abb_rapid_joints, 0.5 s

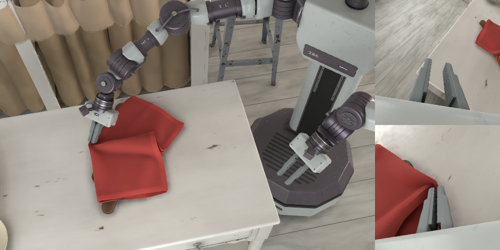R joints 84 53 -113 44 -21 19 -86, 717 -558 815, 69 6 -72, 9 -100 0, 3. L joints 110 31 -106 130 -61 -39 -19, 558 61 968, 71 -29 -64, -38 -93 0, 24. Torso joints 639. Camera 1166 153 2175, -43 -30 -85, -55 83 -1
T_ROB_R: MoveAbsJ [84.2,53.2,-112.7,43.8,-21.4,19.2,-85.6], vmax, fine, tool0;
T_ROB_R: g_MoveTo 3.3;
T_ROB_L: MoveAbsJ [109.6,31.2,-105.6,130.0,-60.9,-39.1,-18.5], vmax, fine, tool0;
T_ROB_L: g_MoveTo 24.0;
Set_torso [638.5];

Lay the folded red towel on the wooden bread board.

T_ROB_R: MoveAbsJ [84.3,53.2,-112.8,43.7,-21.6,19.2,-85.6], vmax, fine, tool0;
T_ROB_R: g_MoveTo 18.6;
